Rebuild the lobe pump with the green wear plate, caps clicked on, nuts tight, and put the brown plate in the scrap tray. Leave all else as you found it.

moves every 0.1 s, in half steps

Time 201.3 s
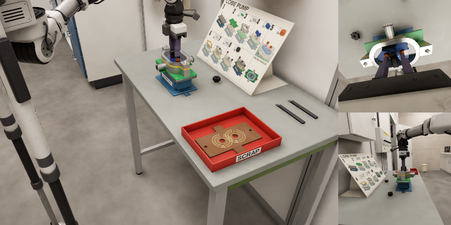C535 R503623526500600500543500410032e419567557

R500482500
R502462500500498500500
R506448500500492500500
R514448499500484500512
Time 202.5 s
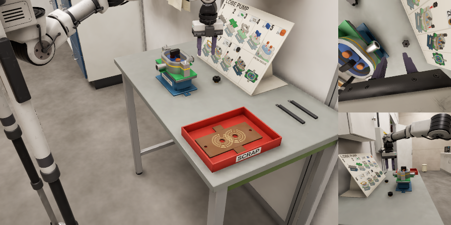C535 R537626527499600500598501521044e446565541

R574556502502414498500
R552566503500438498500
R530560502500466498500
R512546501500486498500
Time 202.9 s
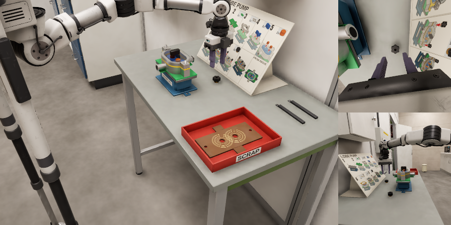C535 R546639527499600500582501557044e456572533

R504526500
hold
hold
hold
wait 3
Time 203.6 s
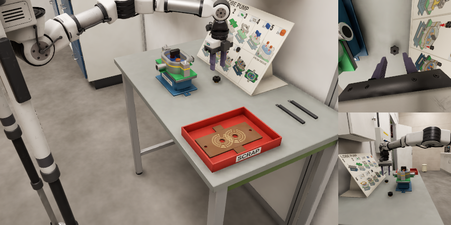C535 R547641527500600500582500558044e457574533

R500516502
R500536502
R500556502
R500562502
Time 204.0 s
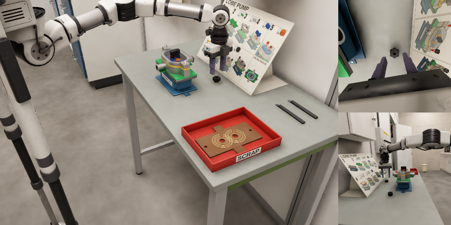C535 R547648527500600500582500558044e457577534

R500550502
R500532500
hold
R500504500
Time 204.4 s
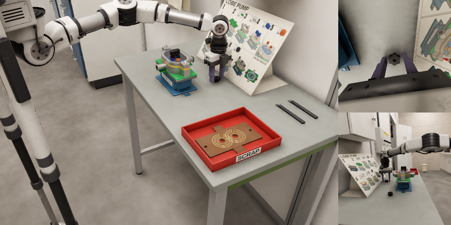C535 R546655527500600500582500558044e457581534

hold
R500500500500500500460
R500500500500500500460
R500500500500500500460
hold
R498500500500500500460
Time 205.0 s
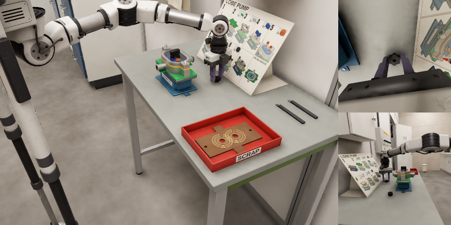C535 R547655527500600500582500558030e457581534

hold
R500500500
hold
hold
hold
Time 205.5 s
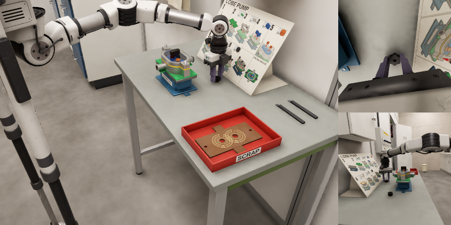C535 R546655527500600500582500558029e457581534

R500482500
R498460498
R485432491500502500500
R465414480500504500500e468452524
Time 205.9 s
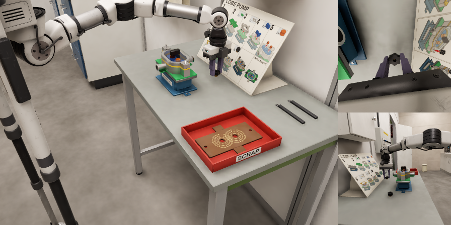C535 R545648527500600500582500557029e456577535

R446410469500506502500
R432418460500508502500
R427424453500508502500
R425426453500508502500
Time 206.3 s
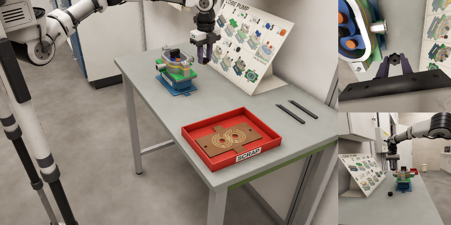C535 R530627517501600501585499552029e445564541

R425426453500508502500
R427430453500508502500e455474521
R436444460498508502500e463492522
R450464471498506502500e471492514
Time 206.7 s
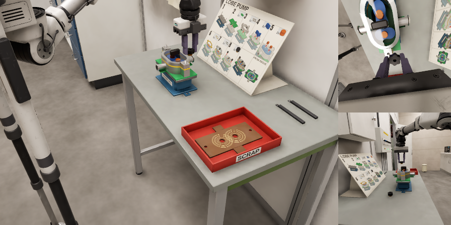C535 R516614509501600500588499548029e435557546

R469494480
R485518489
R494520496
hold
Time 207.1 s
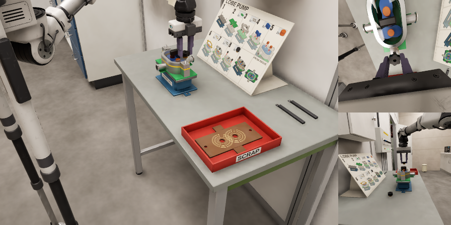C535 R513616507500600500588500547029e432557547

hold
hold
R500508500
R500516502
R500520502
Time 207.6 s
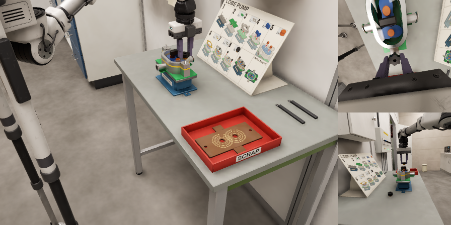C535 R513617507500600500588500547029e432558547

R500518500
R500516498500502500500
R500514500
R500508500
